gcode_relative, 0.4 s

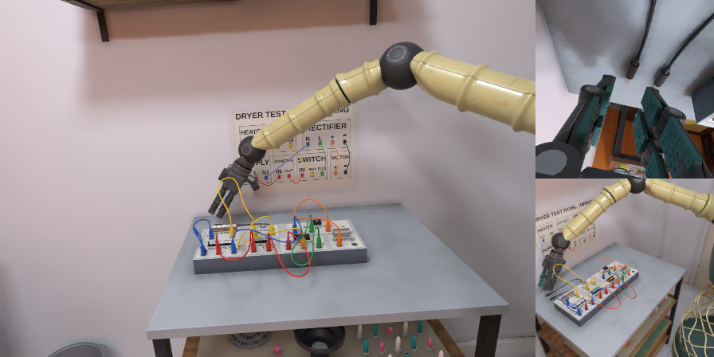R 1042 -51 69, 42 36 -84, -65 76 0, 33. Camera 176 597 499, 66 -68 -30, -73 -68 -6

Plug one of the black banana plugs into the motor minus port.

G91 G1 X0.1 Y1.1 Z-28.0 A0.0 B0.2 C-0.6 S23.9
